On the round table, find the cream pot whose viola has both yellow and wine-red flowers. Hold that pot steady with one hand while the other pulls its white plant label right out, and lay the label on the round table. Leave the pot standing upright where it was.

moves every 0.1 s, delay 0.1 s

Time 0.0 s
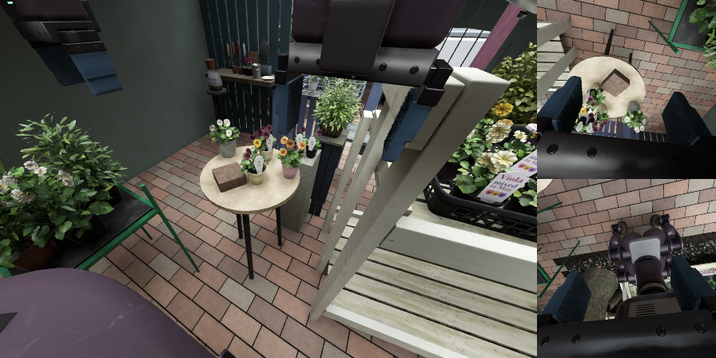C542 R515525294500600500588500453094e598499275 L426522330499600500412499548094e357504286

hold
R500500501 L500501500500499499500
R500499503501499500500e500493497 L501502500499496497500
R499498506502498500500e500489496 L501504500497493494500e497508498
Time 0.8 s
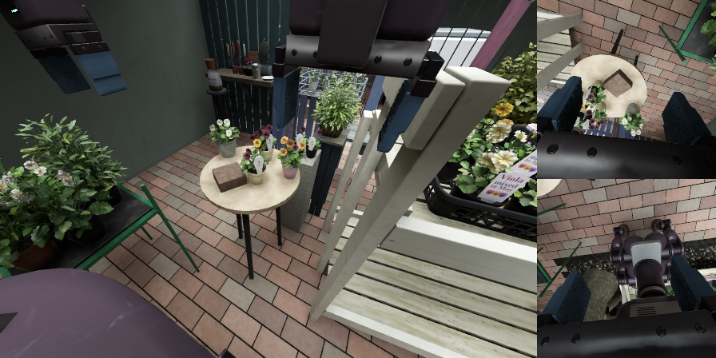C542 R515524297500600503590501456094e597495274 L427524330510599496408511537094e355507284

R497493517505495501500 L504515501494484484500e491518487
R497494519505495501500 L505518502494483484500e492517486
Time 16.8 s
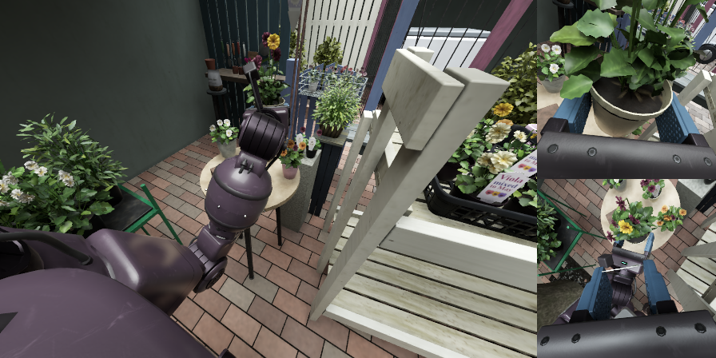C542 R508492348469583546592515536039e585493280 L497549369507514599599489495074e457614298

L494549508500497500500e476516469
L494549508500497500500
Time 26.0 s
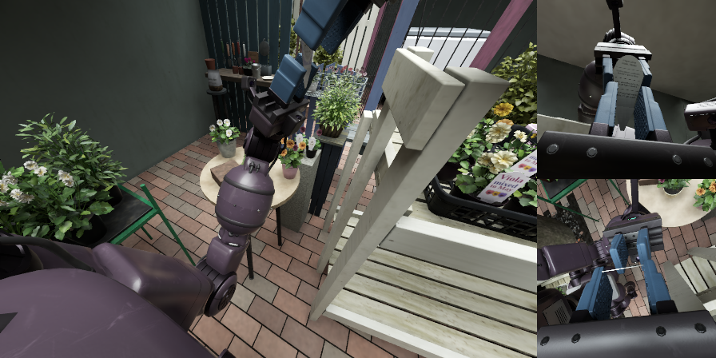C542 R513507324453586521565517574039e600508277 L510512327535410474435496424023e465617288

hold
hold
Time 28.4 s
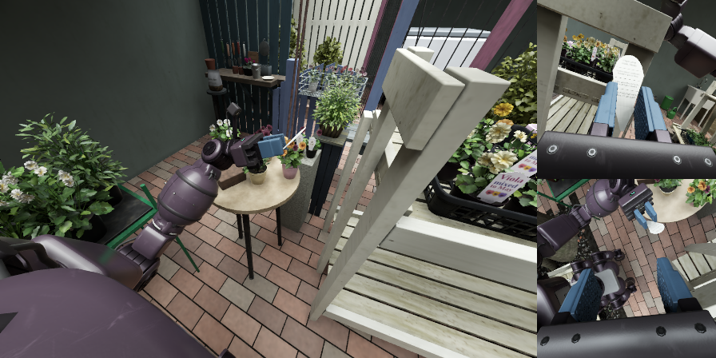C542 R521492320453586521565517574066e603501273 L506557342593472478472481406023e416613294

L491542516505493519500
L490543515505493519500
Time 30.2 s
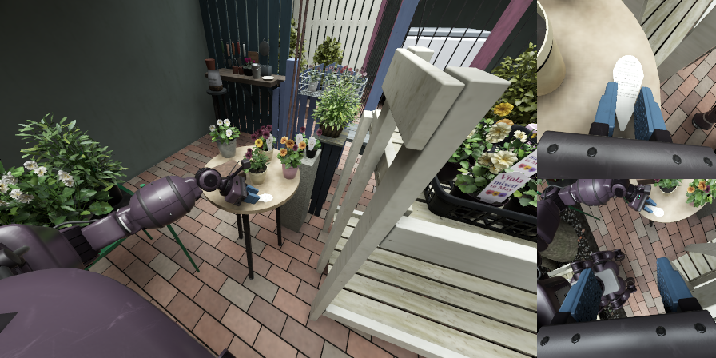C542 R521492320453586521565517574066e603501273 L486622361577561516520500402023e387596296

hold
L500500500500500500522
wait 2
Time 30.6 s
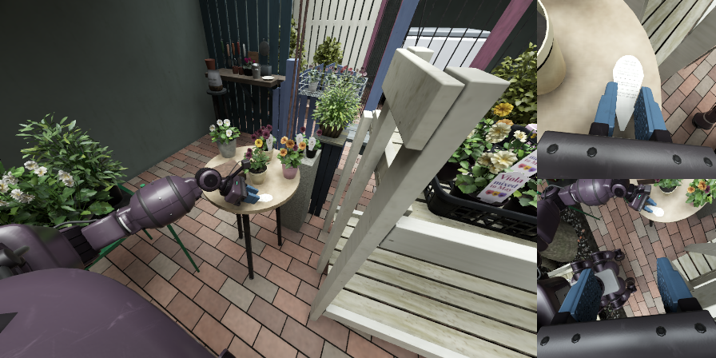C542 R521492320453586521565517574066e603501273 L486622361577561516520500402023e387596296

hold
hold
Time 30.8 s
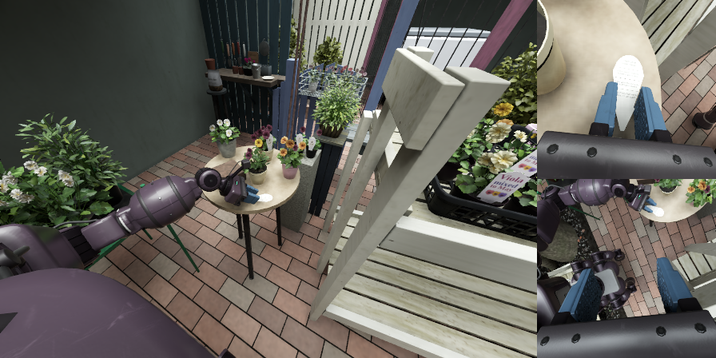C542 R521492320453586521565517574066e603501273 L486622361577561516520500402032e387596296

hold
hold
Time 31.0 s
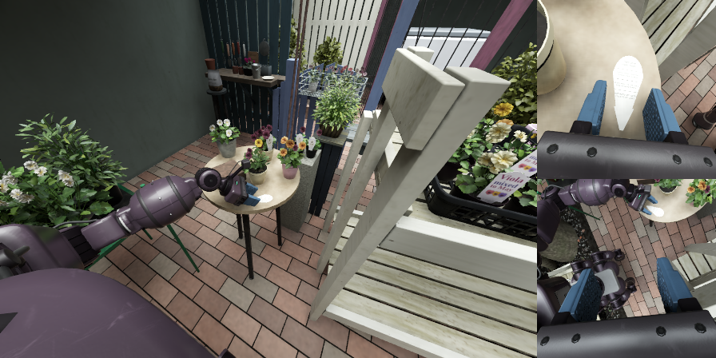C542 R521492320453586521565517574066e603501273 L486622361577561516520500402045e387596296

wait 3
L500498500500500500503
L500493500
L498486500500500500506
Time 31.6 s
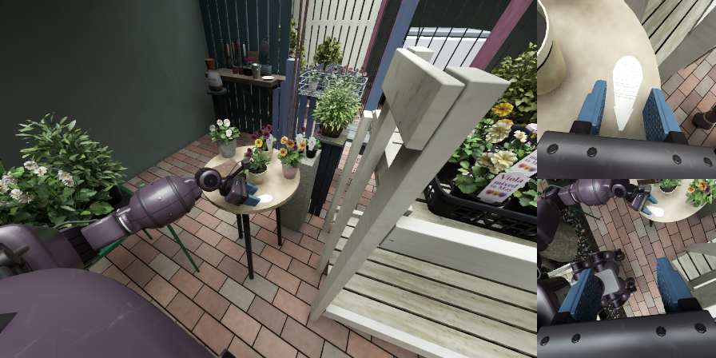C542 R521492320453586521565517574066e603501273 L486621361577561516520500402045e387596296

L497479500
L494473499500500500504
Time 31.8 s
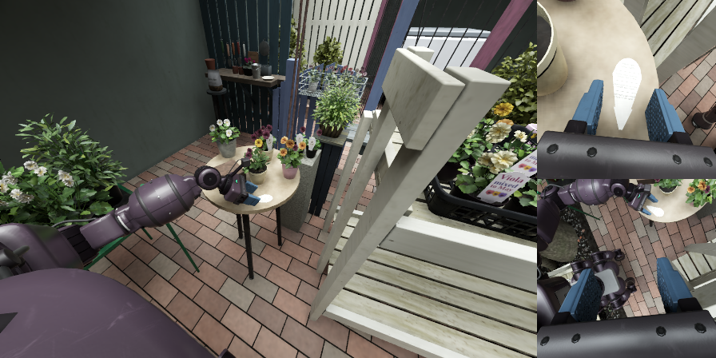C542 R521492320453586521565517574066e603501273 L486619361577561516520500402051e386595296

L491467498
L488464498500500500503
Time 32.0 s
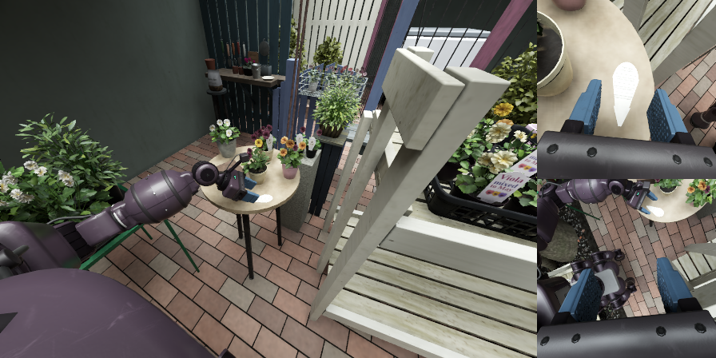C542 R521492320453586521565517574066e603501273 L484612361577561516520500402055e383591297

L487463497
L488468498
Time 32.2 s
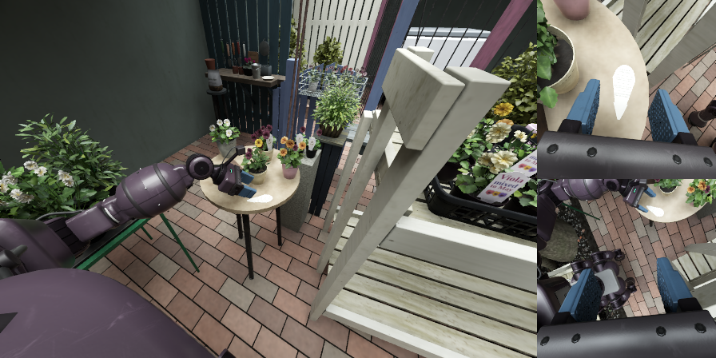C542 R521492320453586521565517574066e603501273 L482605361577561516520500402058e380587298

L490474498
L493484499
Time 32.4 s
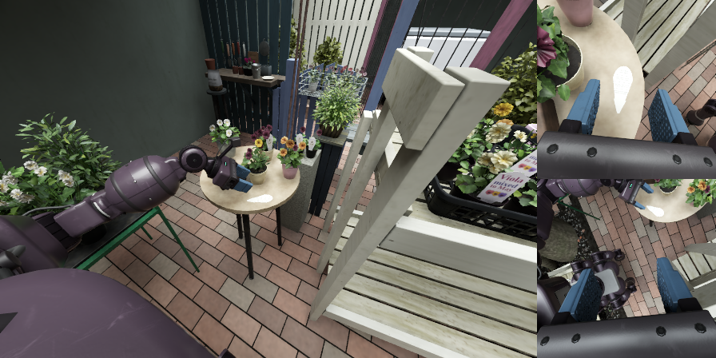C542 R521492320453586521565517574066e603501273 L480598360577561516520500402058e378585298

hold
L499499500500500500503
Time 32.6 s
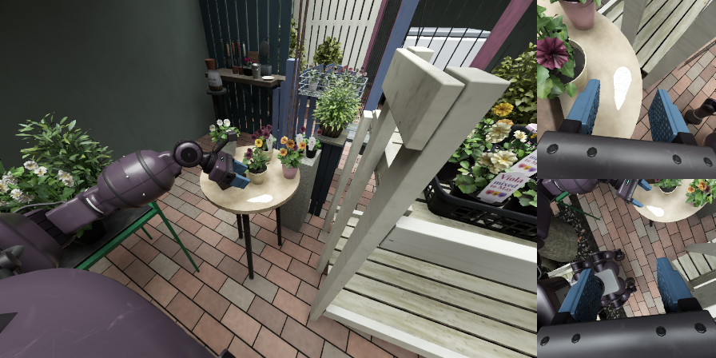C542 R521492320453586521565517574066e603501273 L479596360577562516520500402058e378584298

hold
hold
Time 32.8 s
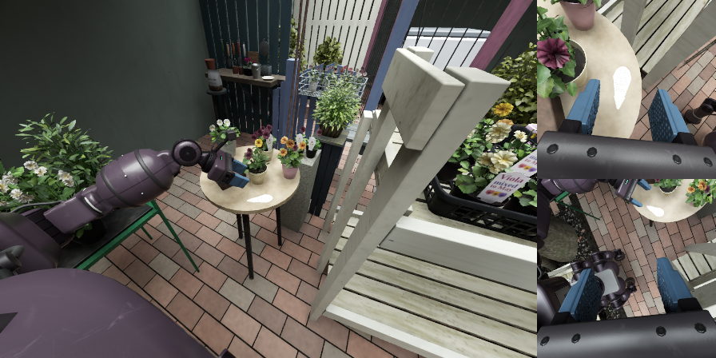C542 R521492320453586521565517574066e603501273 L478596360577562516520500402058e377584298

hold
hold
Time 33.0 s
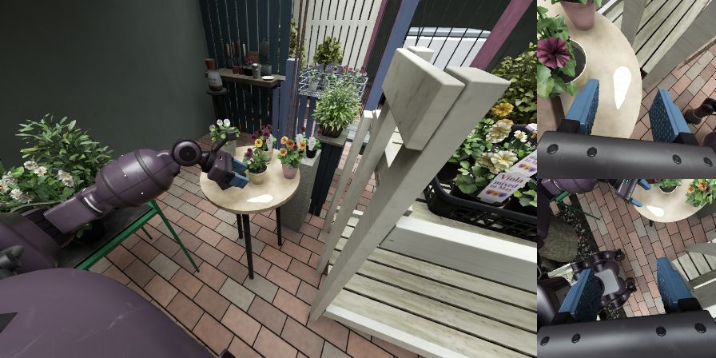C542 R521492320453586521565517574066e603501273 L478596360577562516520500402061e377584298

hold
hold
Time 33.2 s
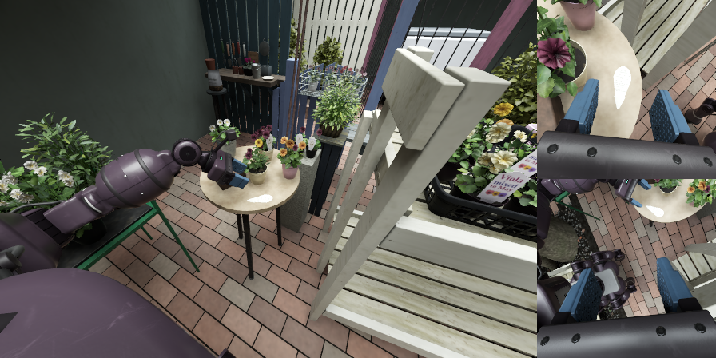C542 R521492320453586521565517574066e603501273 L478596360577562516520500402061e377584298

hold
hold
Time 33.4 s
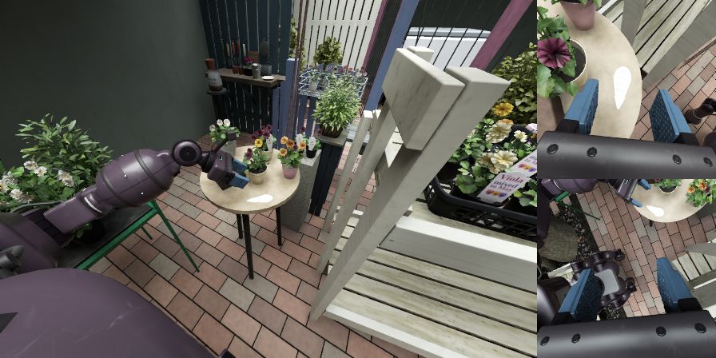C542 R521492320453586521565517574066e603501273 L478596360577562516520500402061e377584298

hold
hold
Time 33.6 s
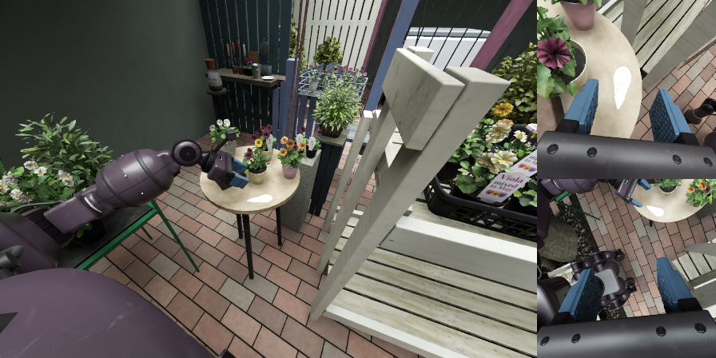C542 R521492320453586521565517574066e603501273 L478596360577562516520500402061e377584298

hold
hold
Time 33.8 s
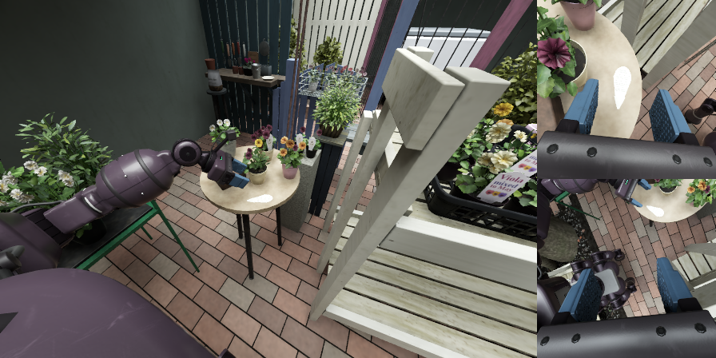C542 R521492320453586521565517574066e603501273 L478596360577562516520500402061e377584298

done
